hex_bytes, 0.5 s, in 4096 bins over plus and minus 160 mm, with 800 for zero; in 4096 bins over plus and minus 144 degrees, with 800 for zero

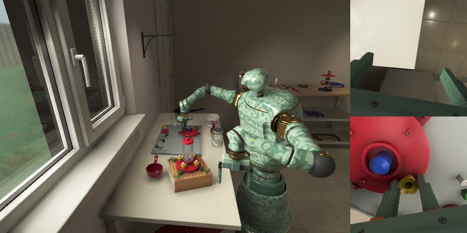R 39 676 1433, -8 99 7, -67 0 -74, 29. L 235 591 694, -4 99 -12, 97 0 -26, 110. Base. Camera 1525, -1 37 93, 100 4 0

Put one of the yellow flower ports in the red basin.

7FE7FF7F9800800800D288018047FE80080080000F801800800
